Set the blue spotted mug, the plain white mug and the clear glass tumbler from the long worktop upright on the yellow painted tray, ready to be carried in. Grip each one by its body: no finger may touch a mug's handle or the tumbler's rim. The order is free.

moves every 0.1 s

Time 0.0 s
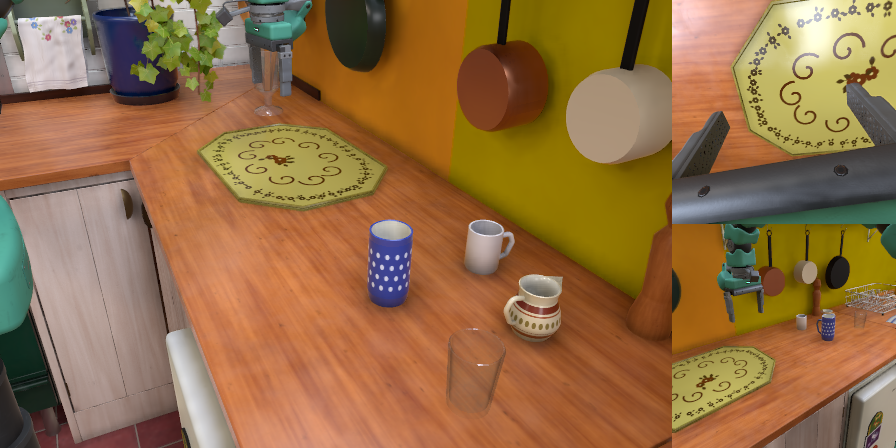C529 R468575532500600500444500583110e424488496

R499499499500500500497
R504499492
R510501481500499500500
R517504468500497500500
R521505459500494500500
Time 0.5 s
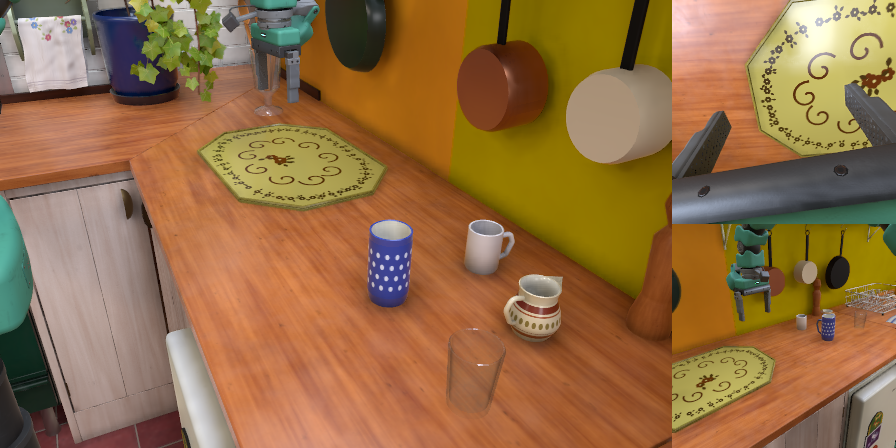C529 R473576523500600500442500581107e427488491

R524506453500491500500
R523508451500490500500
R524509450500490500500
R525507451500490500500
R525507452500490499500
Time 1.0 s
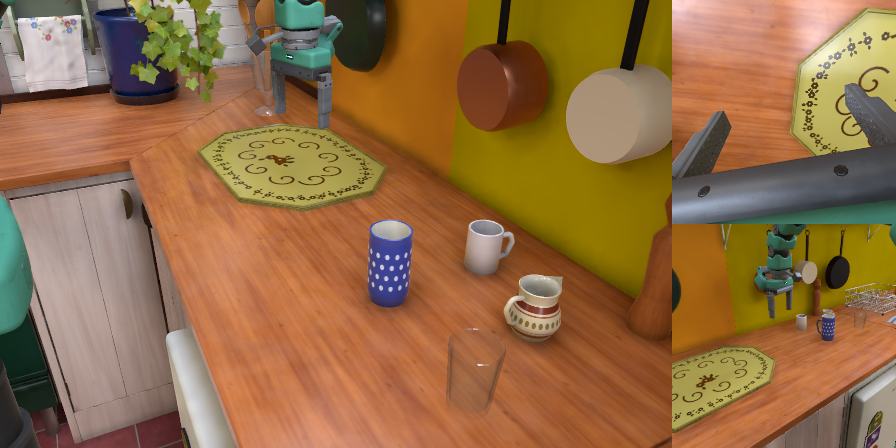C529 R486581497499600500428499569107e436489474

R525507452499490499500
R525506452499490500500
R525507452500490500500
R524507451500490499500
R524507450500490499500
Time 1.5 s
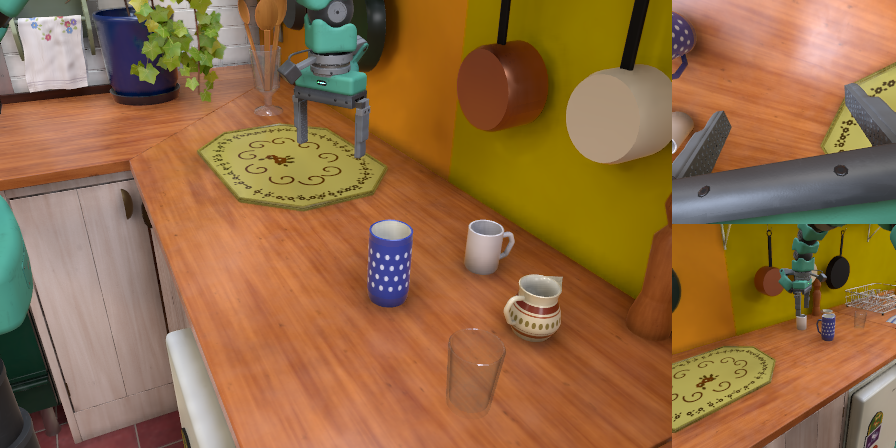C529 R499585471500600500416500554107e446493457

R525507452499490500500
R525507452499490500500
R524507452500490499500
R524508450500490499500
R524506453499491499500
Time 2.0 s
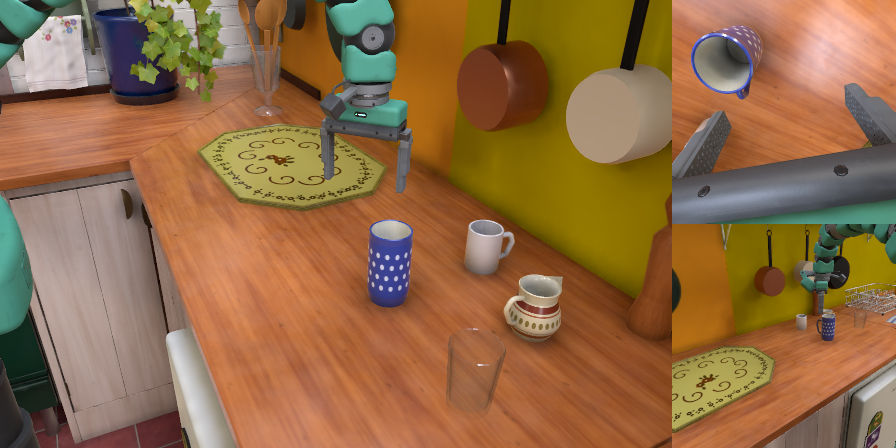C529 R512590446500600501407500538107e455501442

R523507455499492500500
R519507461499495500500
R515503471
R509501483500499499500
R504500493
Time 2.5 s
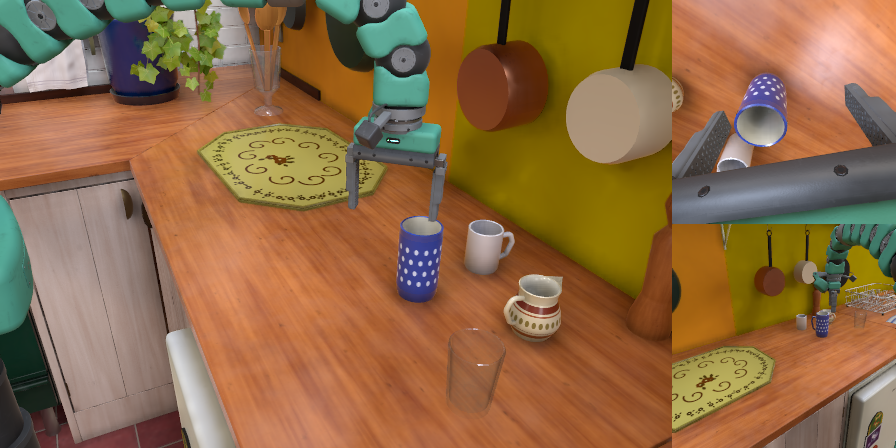C529 R521593430500600501405499532107e463510433

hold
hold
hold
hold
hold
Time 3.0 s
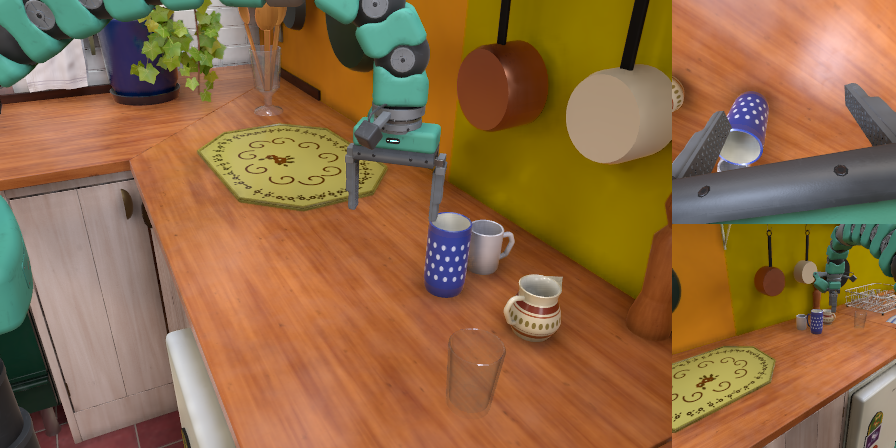C529 R521593430500600500405500532107e463510433

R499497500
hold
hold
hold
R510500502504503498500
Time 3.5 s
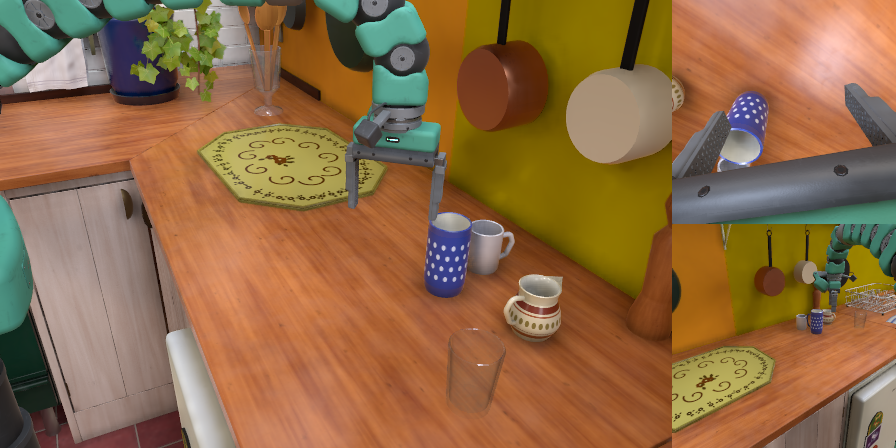C529 R521592430500600501405500532107e462510433

R520501503509507496500
R525502503512509494500
R523501504513509494500
R523500505513509493500
R524502505513510493500
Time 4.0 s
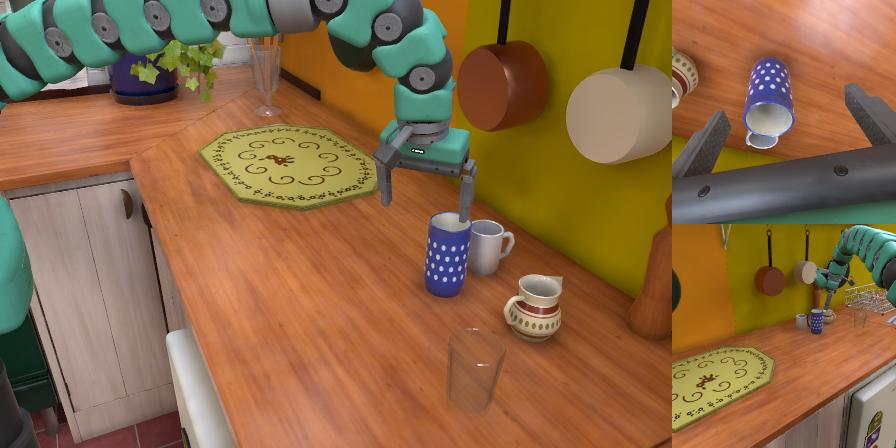C529 R534593433513597522412501547107e466519428

R522507506512509494500
R520512507510508495500
R516523510506505497500
R511534513
R509539514
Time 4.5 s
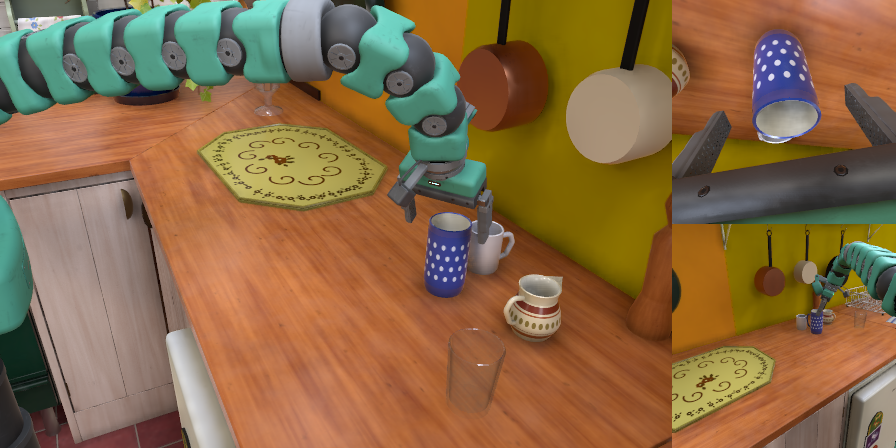C529 R543605438520593531417499555107e471532426

R507534512500500499500
R504526508
R502519506
R501508503
hold
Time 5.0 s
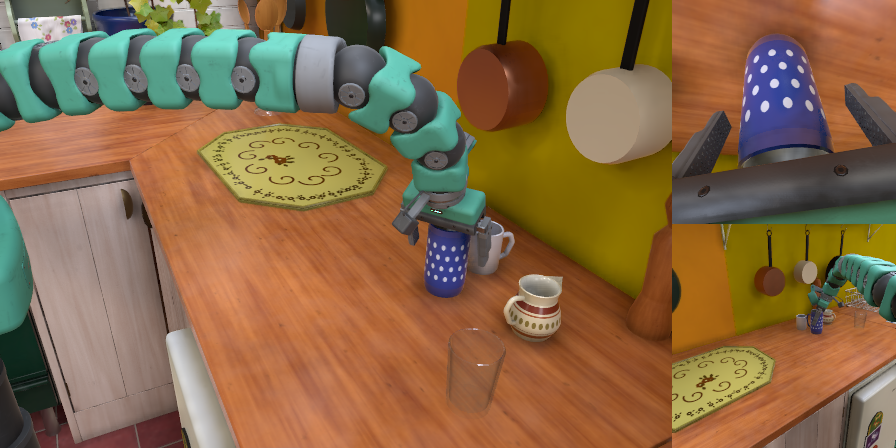C529 R545616441520593531417500555107e473541429

hold
R499498500500500500460
R499499500500500500460
R500499500500500500460
R500498499500500500460
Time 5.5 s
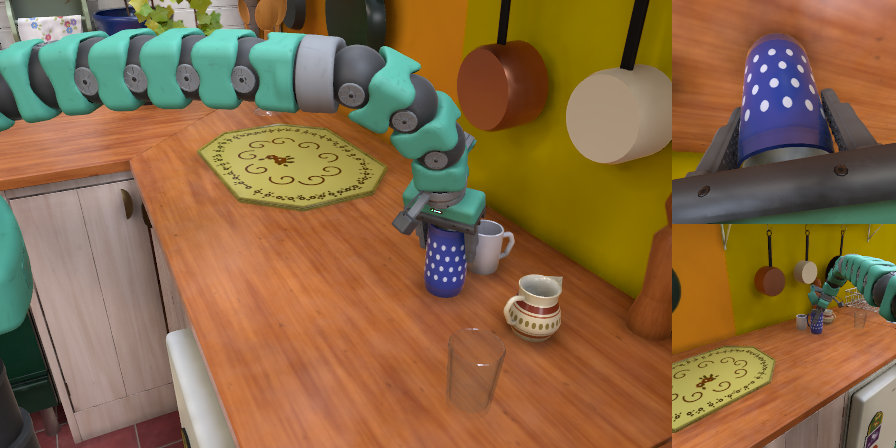C529 R545616441520593531417500555067e473541429

R499498499500500500460
R499498500500500499460
R499498500500500500490
R499499500500500500490
R499495500500500500490
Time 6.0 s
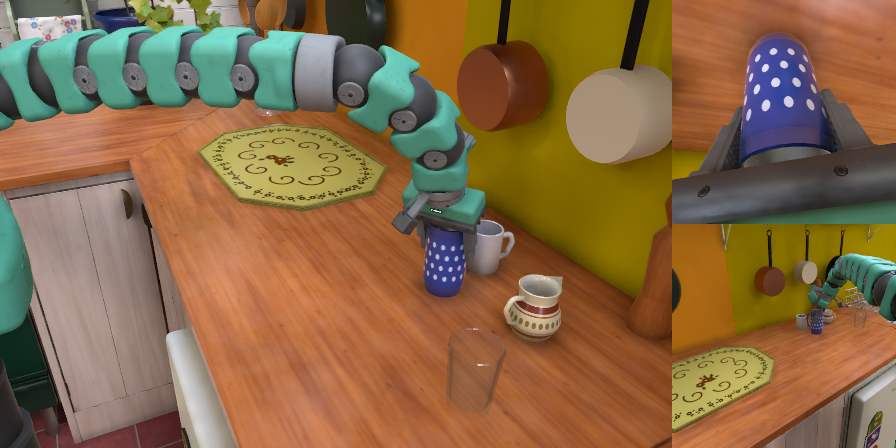C529 R545616441521593531417500555063e473540429

R499489500
R500481499
R500475499
R500473499
R499476500
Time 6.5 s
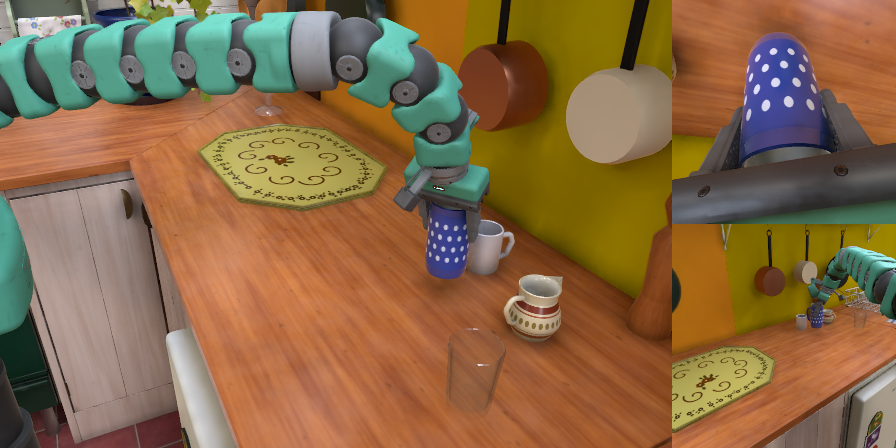C529 R545606441521593531417500555063e472535429

R499484500
R499492500
hold
hold
hold
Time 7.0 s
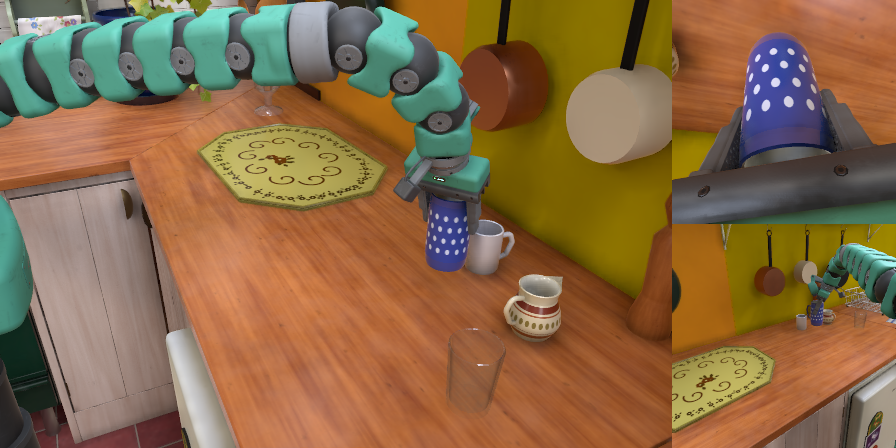C529 R545603441520593531417500555063e472534429

hold
R493497511
R486497525501500500500
R477496540
R475496544
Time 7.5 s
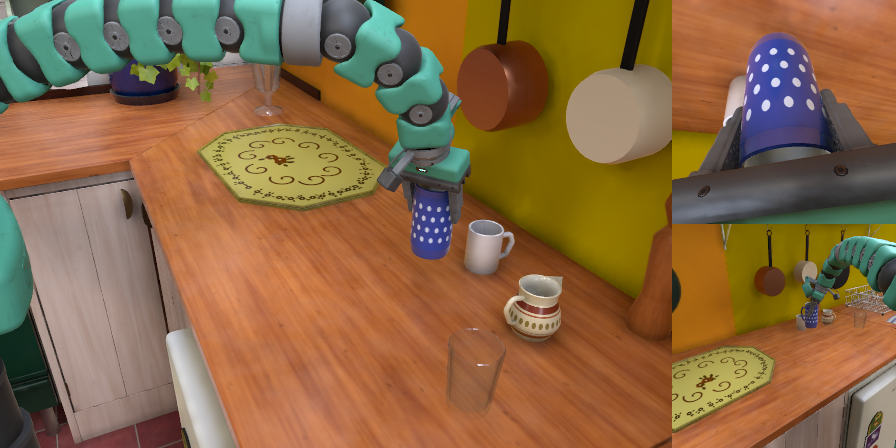C529 R539604453521593531417500555063e468526434

R472495550
R472496550
R472496549
R473497549
R472497550
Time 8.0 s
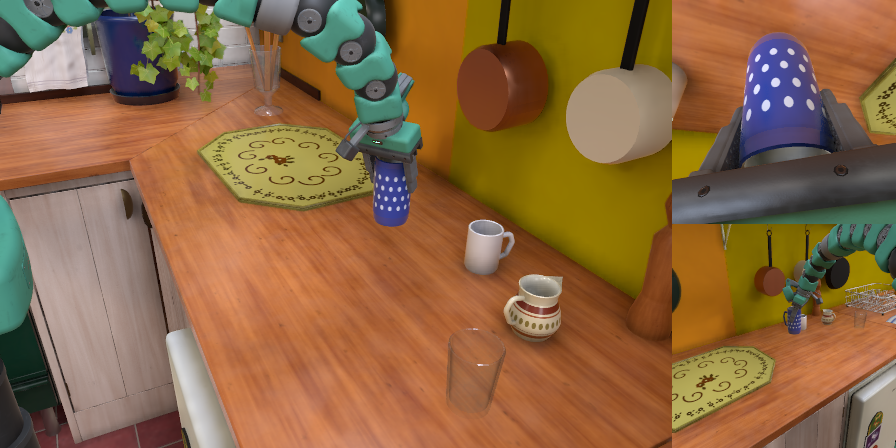C529 R525603480521593531417500555063e460514446

R472497550
R473496549
R472496550
R472497550
R473497549
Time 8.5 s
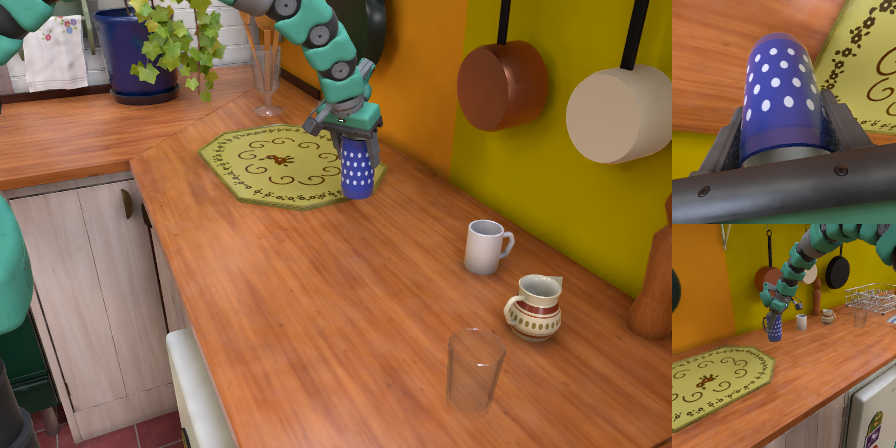C529 R511603507521593531417500555063e452508464

R472497549
R473496550
R473496549
R473496550
R473496550
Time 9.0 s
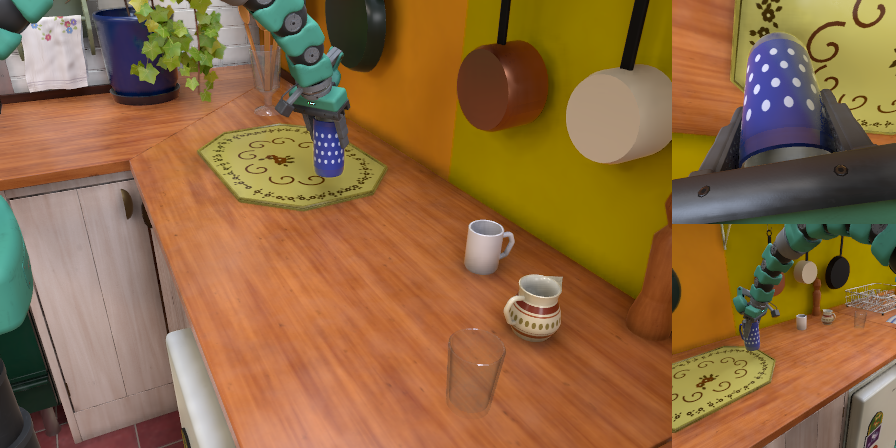C529 R497603534521593531417500555063e443507484

R472496549
R472497549
R472497550
R472497550
R472498549
